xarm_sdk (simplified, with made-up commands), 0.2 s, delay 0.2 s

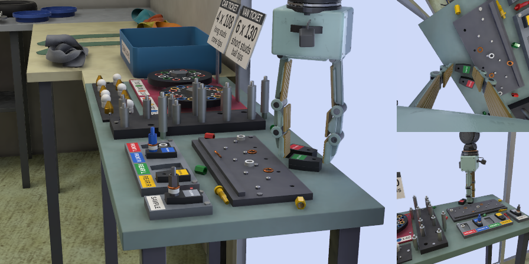R 630 -652 843, 0 0 -100, 59 80 0, 67. Camera -410 -229 1208, 93 -20 -29, -21 -98 0
arm.set_servo_cartesian([630.5, -651.7, 843.0, 179.8, 0.1, 143.5])
arm.set_gripper_position(322)

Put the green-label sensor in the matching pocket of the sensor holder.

arm.set_servo_cartesian([630.7, -651.8, 836.4, 179.9, 0.2, 143.5])
